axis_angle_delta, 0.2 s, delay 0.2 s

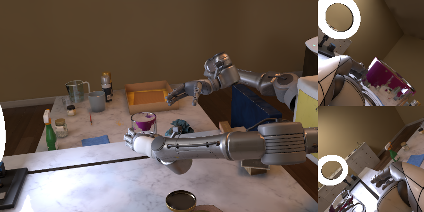R 582 -175 1164, 69 65 -30, 66 -74 -10, 104, tips 9 -11 133, 25 112 135, 7 112 135, -11 113 132. L 742 -89 1081, -14 -97 -21, -97 17 -16, 84, tips 11 -1 134, 25 -103 135, 7 -100 136, -11 -97 131. Camera 836 961 1619, -13 -92 -38, -98 17 -5

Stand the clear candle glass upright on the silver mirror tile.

right position: -1.1 -0.3 0.6; rotation: -0.18 0.44 0.88 0.3; thumb: 0.0 0.0 0.0; index: 0.0 0.0 0.0; middle: 0.0 -0.1 0.0; ring: 0.0 0.0 0.0
left position: 0.1 0.0 0.0; gripper: 6.9; thumb: 0.0 -3.2 -0.2; index: -0.1 2.0 0.1; middle: 0.0 0.8 0.0; ring: 0.0 0.4 0.0
